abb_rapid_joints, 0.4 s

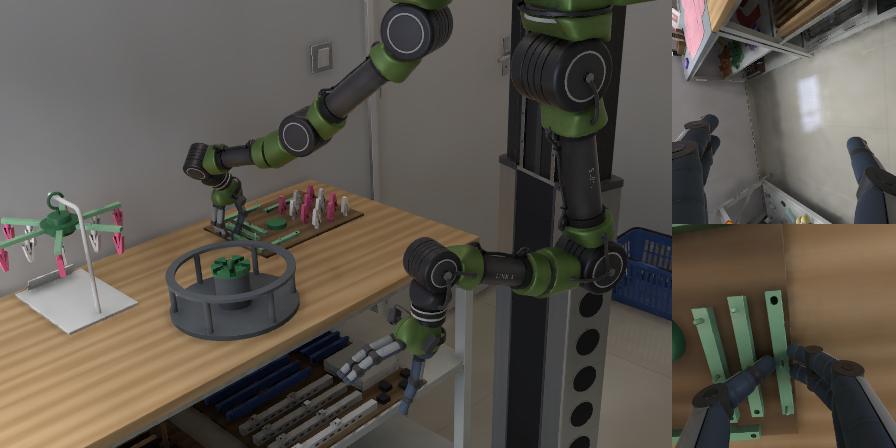R joints 55 42 34 -38 -91 -68, 364 -736 26, 0 0 -100, 95 30 0, 11, tips 0 -17 146, 12 11 148, -12 12 147. L joints 0 -20 130 0 -105 0, 431 220 124, 71 0 -71, -71 0 -71, 126, tips 0 75 145, 12 -74 147, -12 -74 147. Torso joints 695. Base. Camera 966 1251 955, -38 -83 -41, -90 44 -5
T_ROB_R: MoveAbsJ [54.5,42.5,34.0,-37.9,-90.7,-67.8], vmax, fine, tool0;
T_ROB_R: g_MoveTo 11.5;
T_ROB_R: Set_thumb [0.0,-17.0,146.4];
T_ROB_R: Set_index [11.5,11.1,147.6];
T_ROB_R: Set_middle [-11.5,12.1,147.2];
T_ROB_L: MoveAbsJ [-0.2,-20.0,129.8,-0.2,-104.7,0.3], vmax, fine, tool0;
T_ROB_L: g_MoveTo 126.1;
T_ROB_L: Set_thumb [0.0,75.2,145.4];
T_ROB_L: Set_index [11.5,-74.1,146.5];
T_ROB_L: Set_middle [-11.5,-74.1,146.5];
Set_torso [695.0];
Set_base [0.0,0.0,0.0];

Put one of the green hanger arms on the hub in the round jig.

T_ROB_R: MoveAbsJ [54.0,38.7,45.6,-38.3,-96.3,-73.4], vmax, fine, tool0;
T_ROB_R: g_MoveTo 0.0;
T_ROB_R: Set_thumb [0.0,-8.5,142.6];
T_ROB_R: Set_index [11.5,7.6,144.6];
T_ROB_R: Set_middle [-11.5,7.2,144.4];
T_ROB_L: MoveAbsJ [0.0,-20.1,129.9,-0.1,-104.7,0.2], vmax, fine, tool0;
Set_base [0.1,0.1,0.0];
